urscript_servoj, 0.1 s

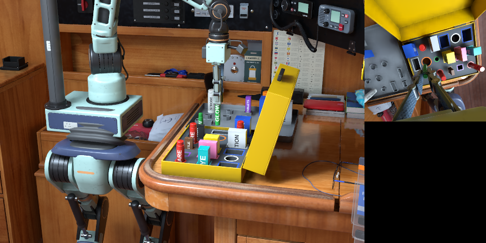R joints -26 -22 -111 114 -23 60 16, -8 -402 181, 0 0 -100, -100 0 0, 15. Torso joints 284. Base. Camera -1704 -760 720, 91 26 -34, 27 -96 -1
servoj([-0.4553, -0.3791, -1.9305, 1.9935, -0.4067, 1.0468, 0.2792])
rq_move(227)
set_torso([0.284])
set_base([0.000, 0.000, 0.0000])

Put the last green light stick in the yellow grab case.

servoj([-0.3923, -0.4093, -1.9602, 1.9607, -0.4385, 1.0620, 0.1936])
rq_move(236)
set_torso([0.285])
